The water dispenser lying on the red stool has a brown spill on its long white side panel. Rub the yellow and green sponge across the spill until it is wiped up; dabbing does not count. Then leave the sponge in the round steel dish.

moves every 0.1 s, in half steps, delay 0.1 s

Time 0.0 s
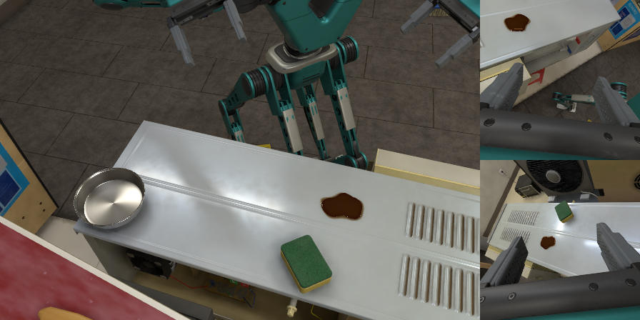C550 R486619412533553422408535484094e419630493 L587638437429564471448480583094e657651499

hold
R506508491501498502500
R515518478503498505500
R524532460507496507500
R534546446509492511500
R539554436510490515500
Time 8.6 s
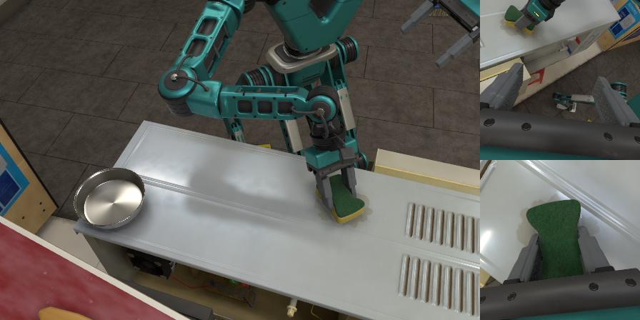C550 R542693378521588458410501456047e461651426 L587638437429564471448480583094e657651499

R453506454
R476504456
R504504466
R532504479
R555504497
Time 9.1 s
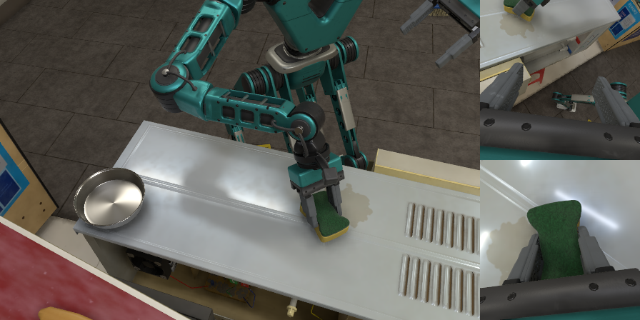C550 R539693369521588458410500456047e462650425 L587638437429564471448480583094e657651499

R572506515
R582504530
R586504539
R579506544
R567504547
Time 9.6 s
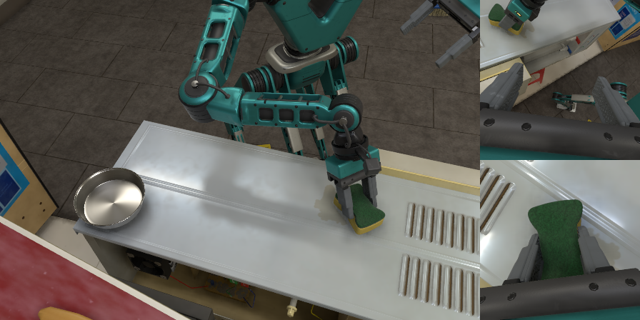C550 R560693377520588458410500457047e478653420 L587638437429564471448480583094e657651499

R545504547
R522506541
R499506520
R480506499
R455506482
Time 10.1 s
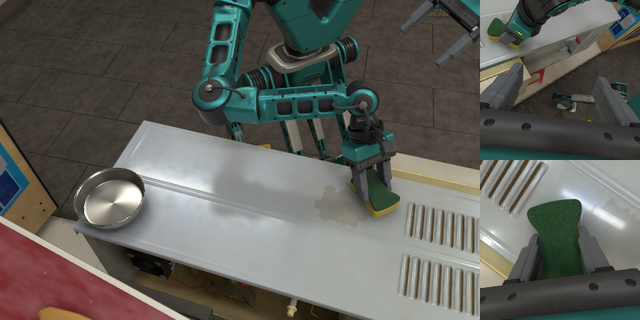C550 R564693384521588458410500456047e481654420 L587638437429564471448480583094e657651499

R434504469
R421506463
R415506458
R417504461
R426504465
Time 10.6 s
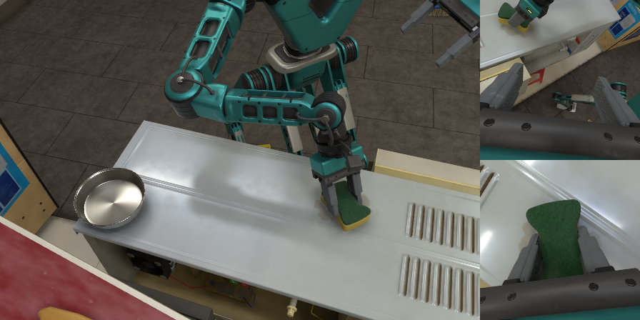C550 R542693373521588458410500456047e464652424 L587638437429564471448480583094e657651499

R444506472
R462506482
R480504492
R492504496
hold
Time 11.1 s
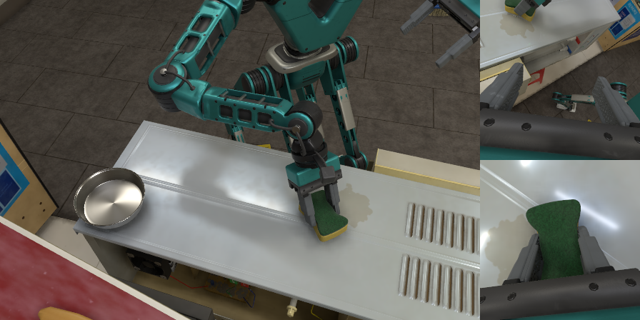C550 R536693370521588458410500456047e459650427 L587638437429564471448480583094e657651499

hold
R477494501
R454482504
R434466505500506500500
R419452508500512500500
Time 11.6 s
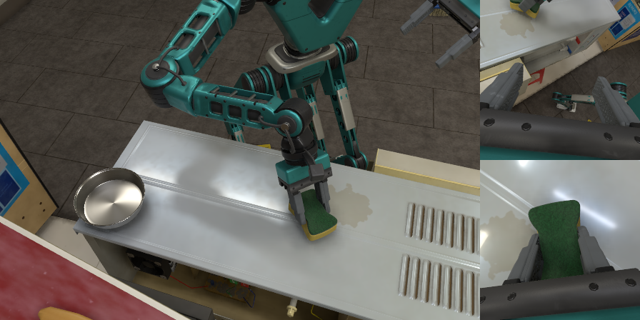C550 R527689371520588458409500458047e452647430 L587638437429564471448480583094e657651499

R408448510500516500500
R406450509500518500500
R403458509500518500500
R401466510501520502500
R398478509501520502500
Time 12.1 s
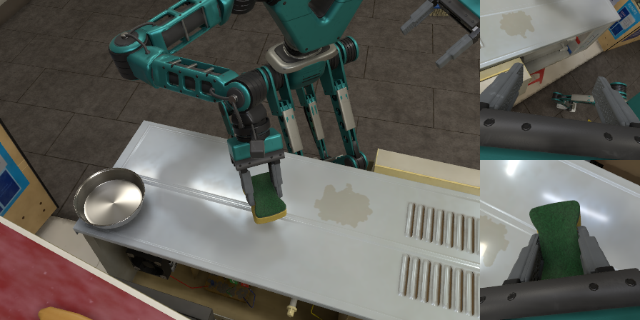C550 R501676374512588455403500474047e436637443 L587638437429564471448480583094e657651499

R397490510502518499500
R395498511500518500500
R393500513500520500500
R395504511500520500500
R394504510501520502500e476474559
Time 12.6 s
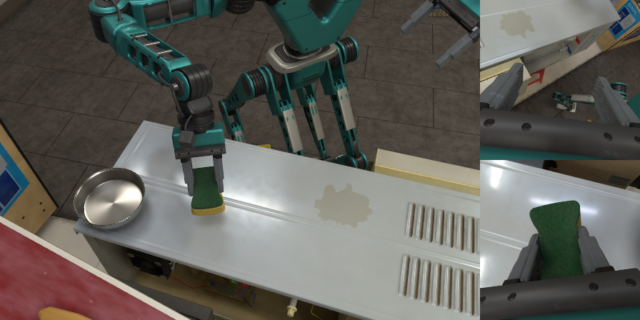C550 R468675377503588453400500494047e425626462 L587638437429564471448480583094e657651499

R394504510501518502500
R392502511500518500500
R393502513500520500500
R396502513500520500500
R402502512500518500500
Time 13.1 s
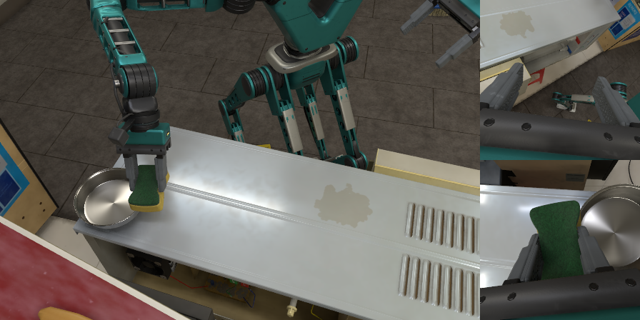C550 R442676380495589454401500511047e422620475 L587638437429564471448480583094e657651499

R408502510501516502500
R429502508501512502500
R453502505500508500500
R478500503500506500500
R494500502
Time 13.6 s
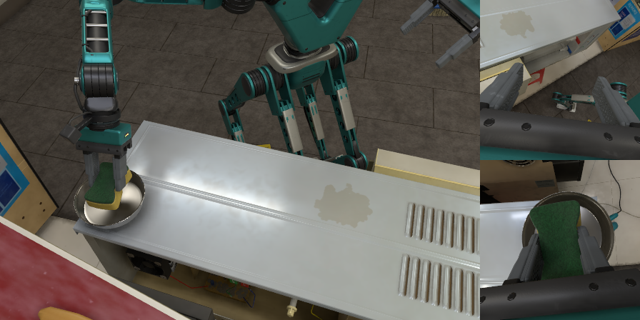C550 R425676382491589455402500521047e421618479 L587638437429564471448480583094e657651499

hold
hold
R499518498
R497538499
R497544499
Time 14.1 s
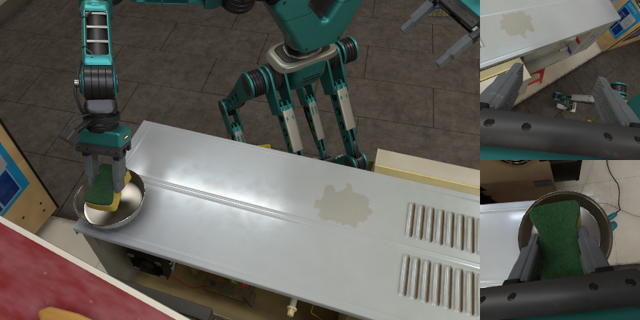C550 R425681382490589455402500521047e421618479 L587638437429564471448480583094e657651499

R497542499
R499534498
R497524499
R498512501
R500506500
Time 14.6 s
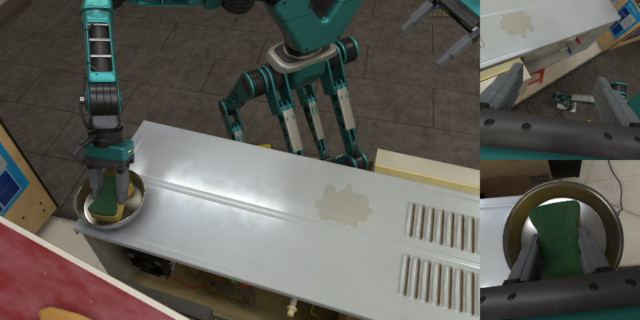C550 R424688382490589455402500521047e421619477 L587638437429564471448480583094e657651499

hold
hold
R500502500500500500531
hold
hold
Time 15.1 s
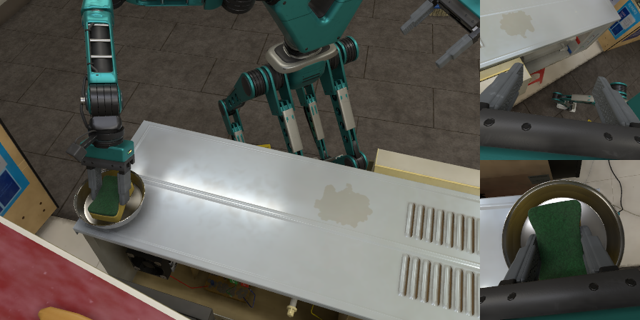C550 R424689382490589455402500521063e421619477 L587638437429564471448480583094e657651499

hold
hold
R500500500
R500498500
R499482503e498502508
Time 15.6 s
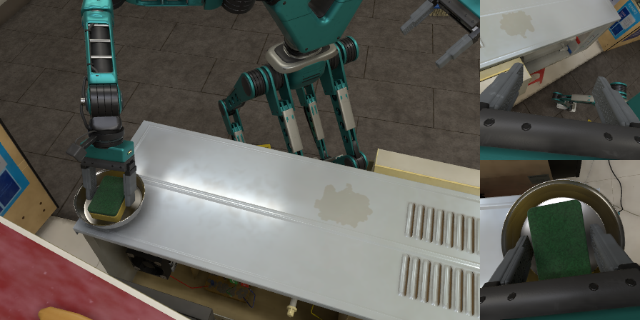C550 R424688382490589455402500521078e421619477 L587638437429564471448480583094e657651499

R501460504e497502517
R502436511
R504420517
R506418520
R505428518
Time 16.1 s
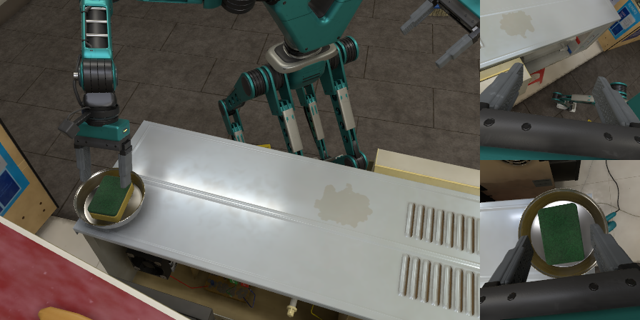C550 R425671385490588455402500521078e421617483 L587638437429564471448480583094e657651499

R503448515
R502464511
R502482506
hold
hold
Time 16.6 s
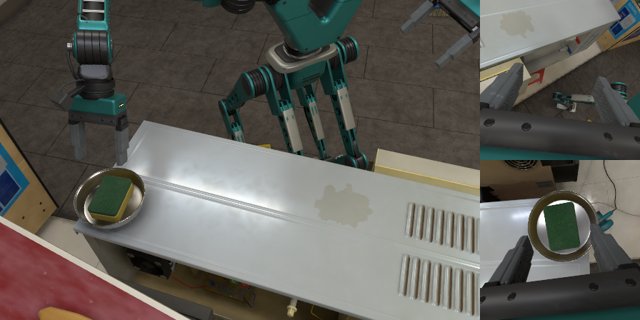C550 R425663388490589455402500521078e421615486 L587638437429564471448480583094e657651499

hold
hold
hold
hold
hold
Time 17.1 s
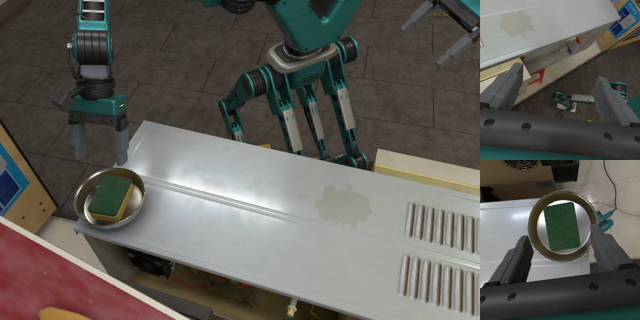C550 R425663388490589455402500521078e421615486 L587638437429564471448480583094e657651499

hold
hold
hold
hold
hold
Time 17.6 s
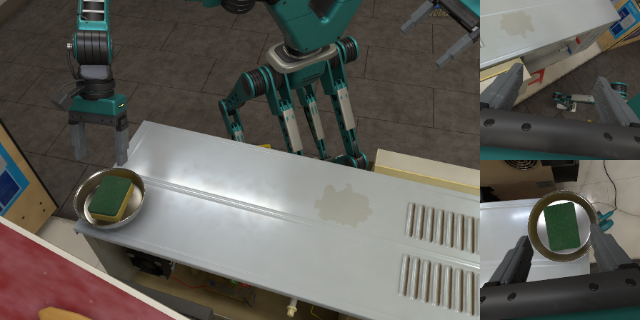C550 R425663388490589455402500521078e421615486 L587638437429564471448480583094e657651499

hold
hold
hold
hold
hold
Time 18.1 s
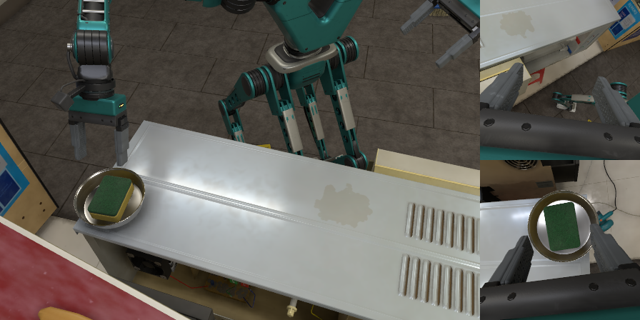C550 R425663388490589455402500521078e421615486 L587638437429564471448480583094e657651499

done
